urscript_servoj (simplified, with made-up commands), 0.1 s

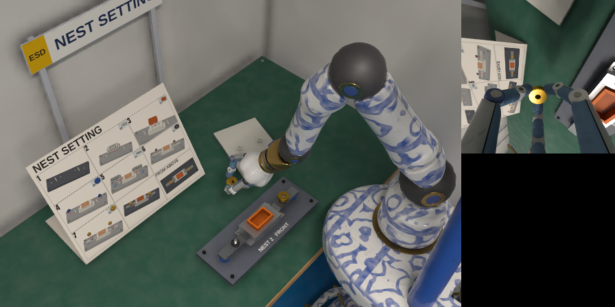R joints -43 29 -25 141 -19 -27 -119, 471 152 121, 57 21 -80, -81 33 -49, 23, tips 0 -20 146, 16 9 146, -17 10 146. Torso joints 584. Base. Camera -119 784 1214, 46 -48 -75, -73 -68 0
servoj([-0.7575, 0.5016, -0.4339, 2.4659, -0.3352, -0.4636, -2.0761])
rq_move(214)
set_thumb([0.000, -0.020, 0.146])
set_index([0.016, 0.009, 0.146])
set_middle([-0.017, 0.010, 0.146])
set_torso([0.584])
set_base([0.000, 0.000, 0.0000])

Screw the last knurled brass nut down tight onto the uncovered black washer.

servoj([-0.6857, 0.4442, -0.2608, 2.3981, -0.4754, -0.2131, -1.9640])
rq_move(241)
set_thumb([0.000, -0.006, 0.139])
set_index([-0.002, 0.001, 0.136])
set_middle([0.003, -0.001, 0.135])
set_base([0.000, 0.000, -0.0001])
